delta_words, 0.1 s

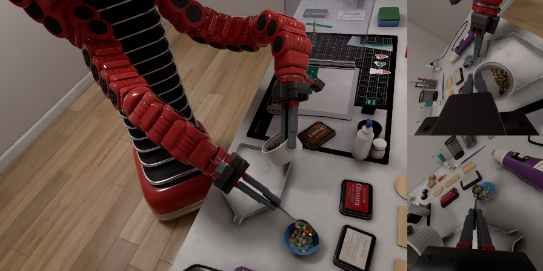R 41 599 331, 71 61 -36, -69 49 -54, 7. L 97 537 442, -17 56 -81, -56 62 55, 9. Camera 646, -14 72 68, 98 19 0

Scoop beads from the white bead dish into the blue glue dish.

R right 2 up 5 tipaway 10 tipright 7 close 7 L right 0 close 9
